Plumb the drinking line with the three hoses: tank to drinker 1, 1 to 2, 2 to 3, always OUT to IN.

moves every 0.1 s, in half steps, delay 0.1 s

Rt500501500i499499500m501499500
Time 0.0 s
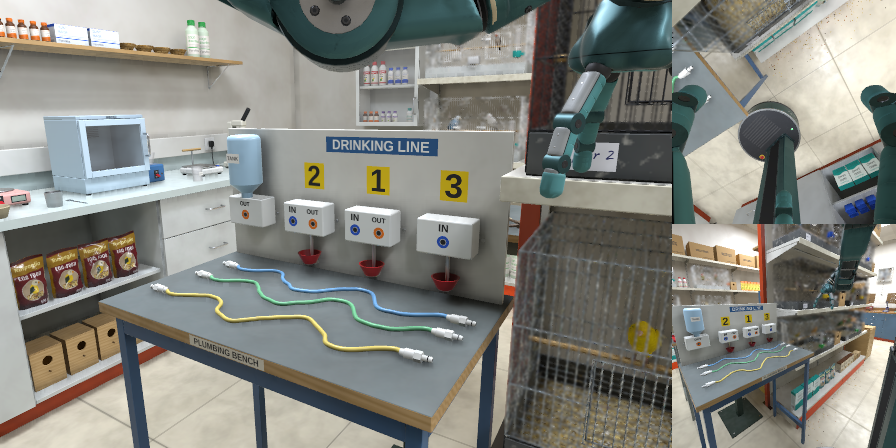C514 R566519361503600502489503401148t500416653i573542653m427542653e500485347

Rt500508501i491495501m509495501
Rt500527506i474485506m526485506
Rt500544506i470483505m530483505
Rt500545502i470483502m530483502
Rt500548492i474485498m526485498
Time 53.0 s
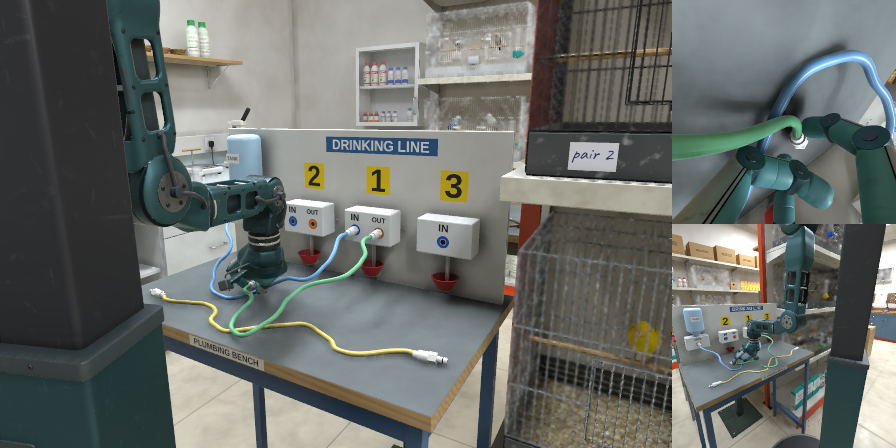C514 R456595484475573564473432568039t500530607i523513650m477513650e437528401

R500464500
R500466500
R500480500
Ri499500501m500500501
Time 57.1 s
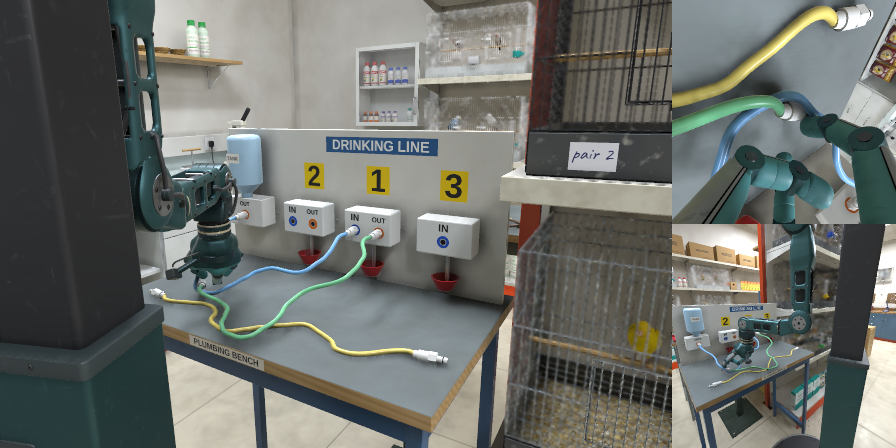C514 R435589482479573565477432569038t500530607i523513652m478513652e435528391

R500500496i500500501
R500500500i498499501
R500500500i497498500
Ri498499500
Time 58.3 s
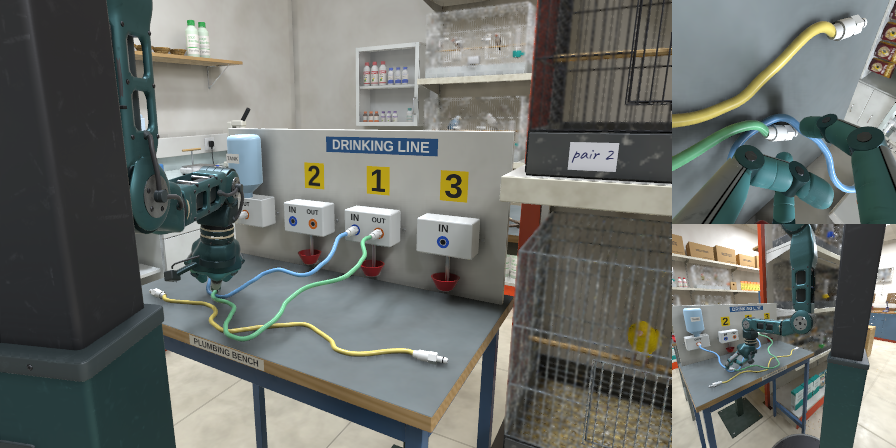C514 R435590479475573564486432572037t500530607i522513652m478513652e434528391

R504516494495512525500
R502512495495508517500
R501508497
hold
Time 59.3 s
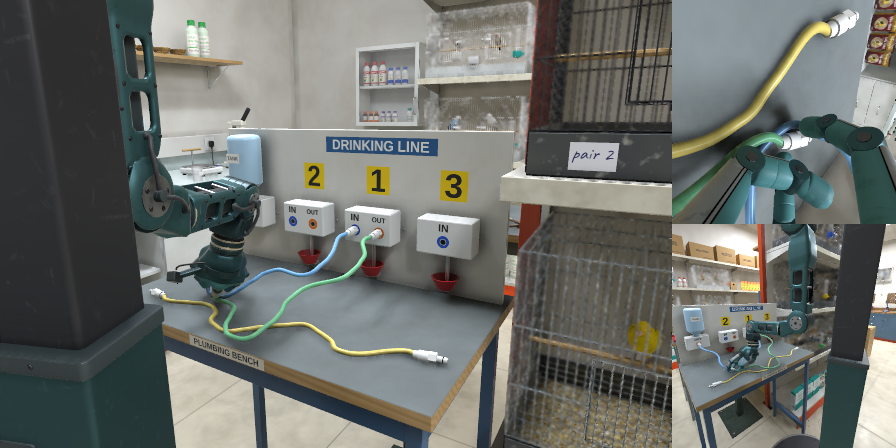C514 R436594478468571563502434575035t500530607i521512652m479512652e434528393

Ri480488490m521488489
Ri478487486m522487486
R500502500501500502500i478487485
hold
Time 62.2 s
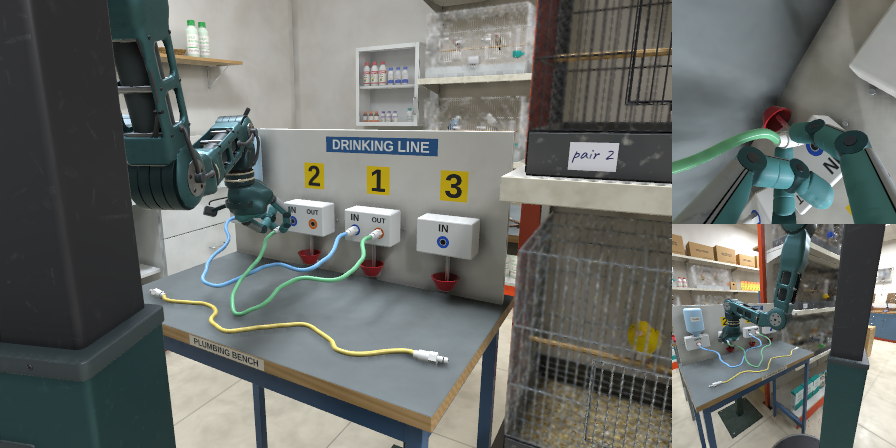C514 R465568502538572558539431561022t500530607i512507651m488507651e439526416

hold
hold
hold
R506490498
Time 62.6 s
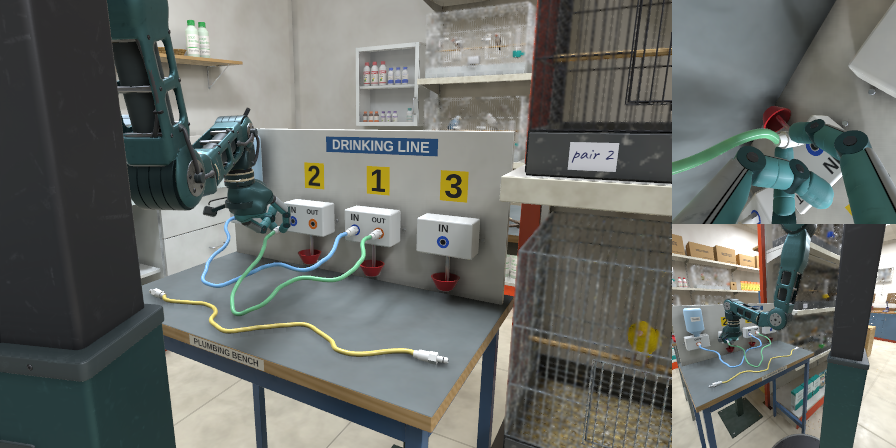C514 R465568502538572558539431561022t500530607i512507651m488507651e439526416

R510484498
R511486502
R508494504
R505498507
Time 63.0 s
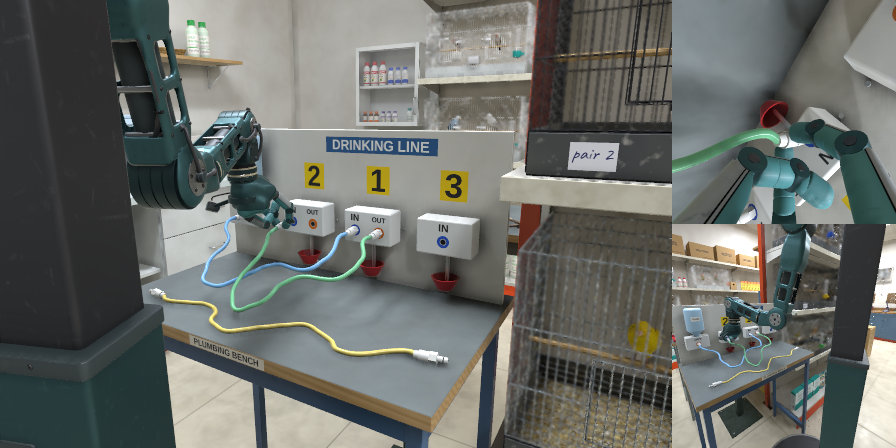C514 R467566502537572558539431561022t500530607i512507651m488507651e439526416

R505500507
R505500507
R505500509
R509498512
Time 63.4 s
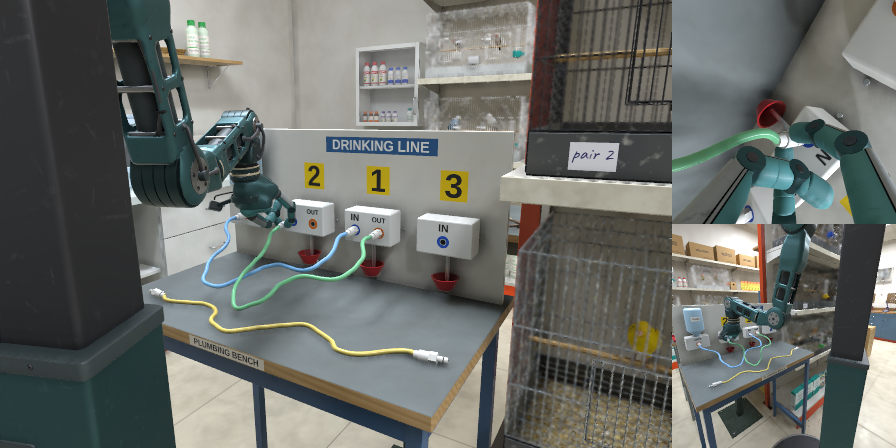C514 R468566504537572558539431561022t500530607i512507651m488507651e440526418

R509498514
hold
R506498511
hold
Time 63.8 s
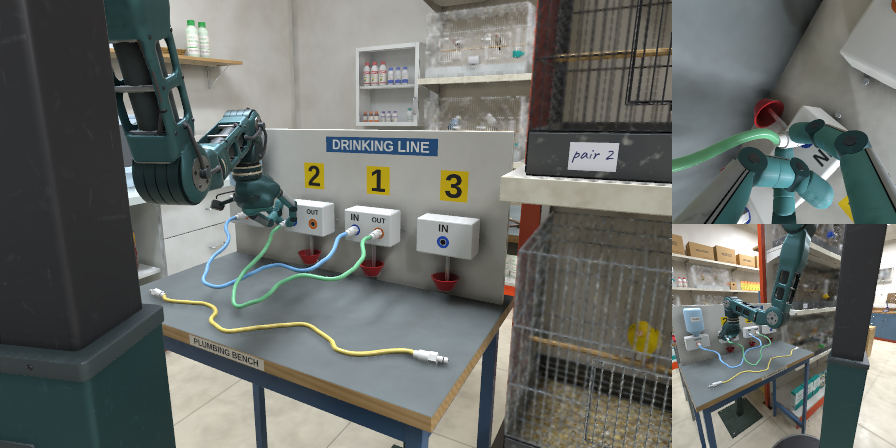C514 R468566505537573558539431561022t500530607i512507651m488507651e440525420

hold
R515498522
R521498535
R523500538
R525498540
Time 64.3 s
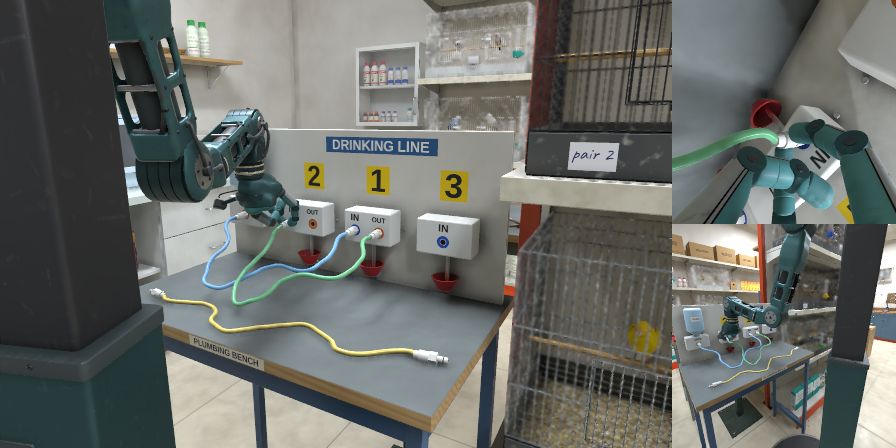C514 R470566507537573557540432561022t500530607i512507651m488507651e441525422

R525498540
R521500533
R509502514
R500502500
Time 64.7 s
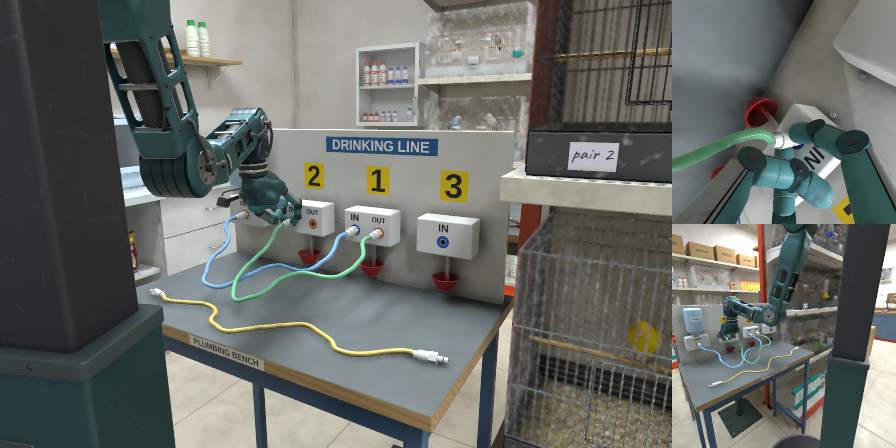C514 R471565508537573557540432562022t500530607i512507651m488507651e442524424

R495502491
R491502488
R491502488
hold
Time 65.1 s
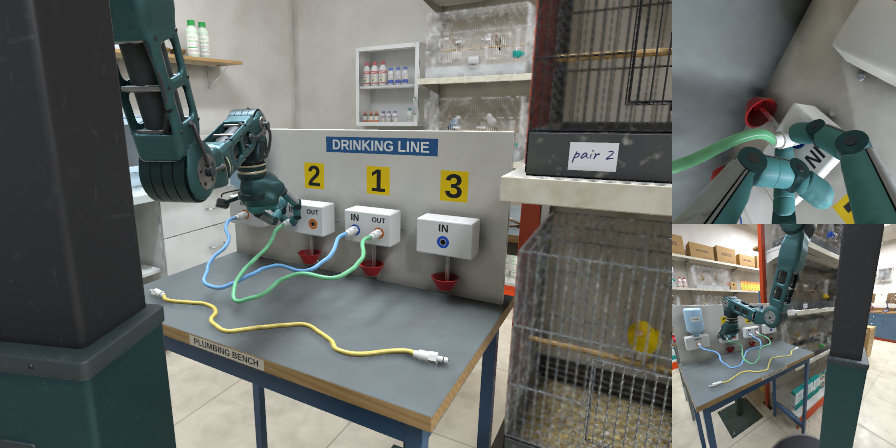C514 R470565508538572558539430560022t500530607i512507651m488507651e441525421

hold
hold
R494502489i512507499m488507499
Ri512507498m488507498
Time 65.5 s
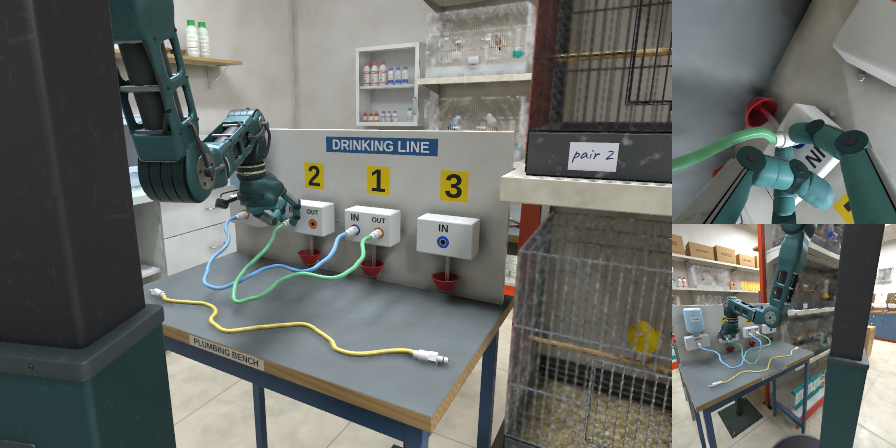C514 R470565508538572558539430560022t500530607i512507651m488507651e441525421

Ri512507498m488507498
Ri510506500m490506500
Ri502501503m498501503
Ri499499503m501499503
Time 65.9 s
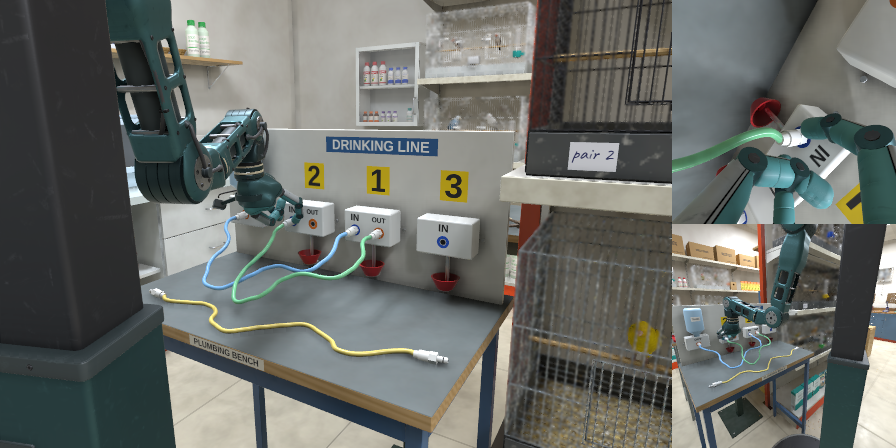C514 R469565506538572558539431561040t500530607i524514649m476514649e441525420

Ri496498503
hold
hold
hold
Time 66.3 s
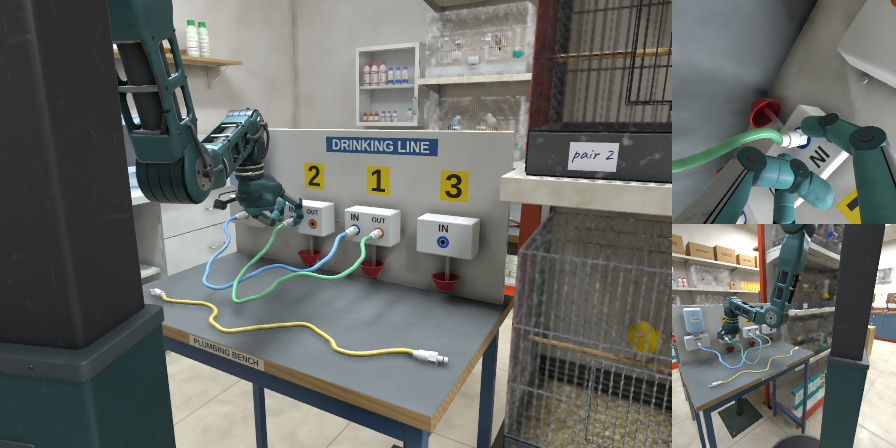C514 R469566506537572558539431561039t500530607i523513652m477513652e441525420

R496486484500508500500
R496474465500520500500m501500501
R507474444502528499500
R522482428502534499500
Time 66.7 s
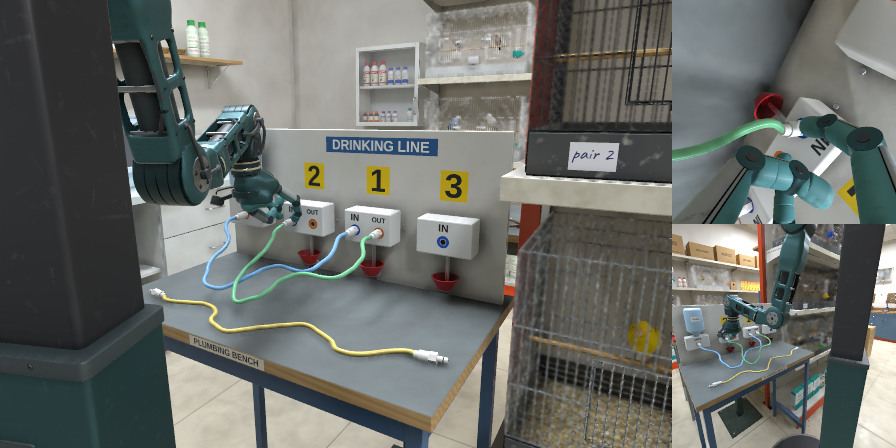C514 R469563503541572555543431558038t500530607i522513653m477513652e440526418

R540494417502536499500
R549502414502536499500
R554508416502534499500
R557514417500534500500
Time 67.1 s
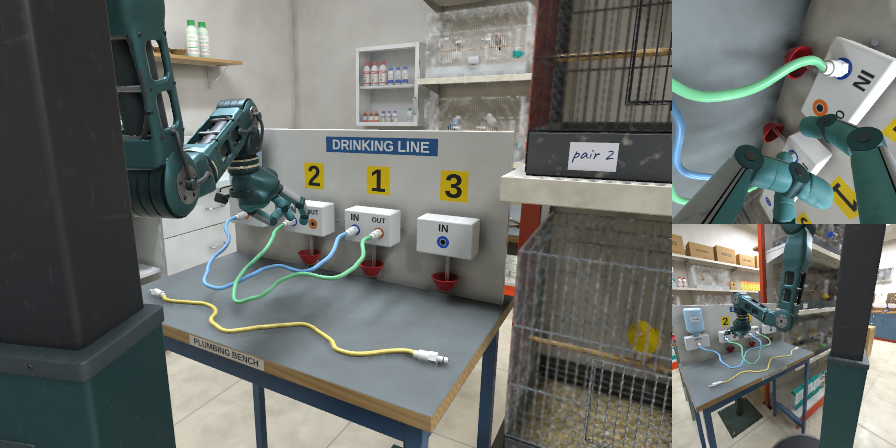C514 R477561485555571544556430544037t500530607i522513653m478513653e438528407

R556518415500534500500
R554518416500534500500
R555520418498532501500
R555522418498532501500
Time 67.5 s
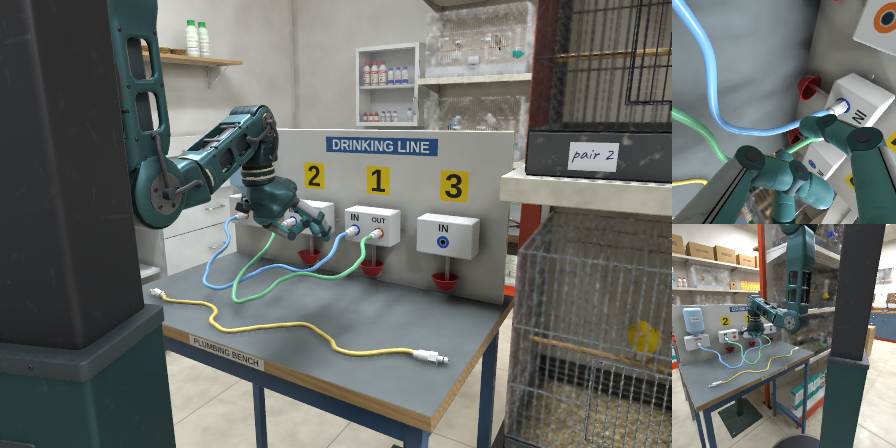C514 R489564466564571529566430527037t500530607i522513653m478513653e436528397

R557524419498534501500
R558524421498534501500
R559526423498534501500
R558530421498534501500
